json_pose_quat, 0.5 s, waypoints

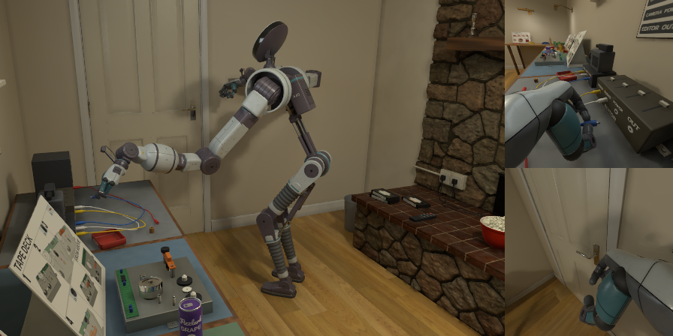R 605 -398 1114, 14 56 -82, 96 -26 -1, 14, tips 24 35 133, 26 83 135, 9 55 93. L 566 948 823, 38 44 -82, 67 -73 -8, 0, tips 24 -42 133, 27 -69 135, 9 -55 81. Base. Camera -671 2229 1446, 36 -89 -28, -93 -38 1
{"right": {"position": [0.605, -0.398, 1.114], "rotation": [0.188, -0.759, -0.578, -0.235], "gripper": 0.014, "thumb": [0.024, 0.035, 0.133], "index": [0.026, 0.083, 0.135], "middle": [0.009, 0.055, 0.093]}, "left": {"position": [0.566, 0.948, 0.823], "rotation": [0.144, -0.892, -0.335, -0.266], "gripper": 0.000, "thumb": [0.024, -0.042, 0.133], "index": [0.027, -0.069, 0.135], "middle": [0.009, -0.055, 0.081]}, "base": [0.000, 0.000, 0.000]}

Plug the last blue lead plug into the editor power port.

{"right": {"rotation": [0.188, -0.759, -0.577, -0.236]}, "left": {"position": [0.555, 0.962, 0.820], "rotation": [0.211, -0.884, -0.344, -0.235], "thumb": [0.025, -0.046, 0.132], "index": [0.028, -0.066, 0.134]}}
